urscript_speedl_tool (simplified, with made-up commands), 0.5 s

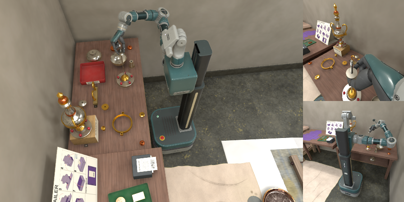R -207 1128 1069, 25 82 -51, -89 -1 -46, 12, tips 15 27 124, 15 63 125, 7 45 63, -10 43 56, -22 41 51. Base. Camera 2165, 0 86 52, 100 0 0

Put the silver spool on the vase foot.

speedl(in_tool([-0.114, -0.002, 0.164, 0.00, 0.00, 0.00]), a=5)
rq_move(255)
set_thumb([0.000, 0.000, 0.000])
set_index([0.000, 0.000, 0.000])
set_middle([0.000, 0.000, 0.000])
set_ring([0.000, 0.000, 0.000])
set_little([0.000, 0.000, 0.000])
set_base([0.000, 0.000, 0.000])
